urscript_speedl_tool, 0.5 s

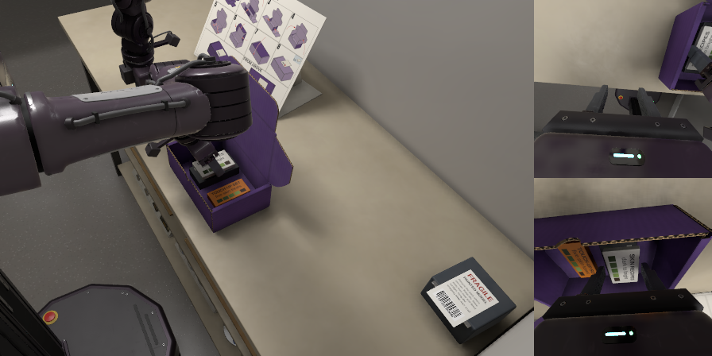R -91 777 713, 32 93 20, -54 1 84, 65. L -253 698 829, 0 100 0, 54 0 -84, 54. Base. Camera 1665, 4 76 65, 100 -6 0

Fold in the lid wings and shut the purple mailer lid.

speedl(in_tool([-0.001, -0.004, 0.000, 0.00, 0.00, 0.00]), a=5) # right
rq_move(105) # right
speedl(in_tool([0.000, 0.000, 0.000, 0.00, 0.00, 0.00]), a=5) # left
rq_move(130) # left
set_base([0.000, 0.000, 0.000])
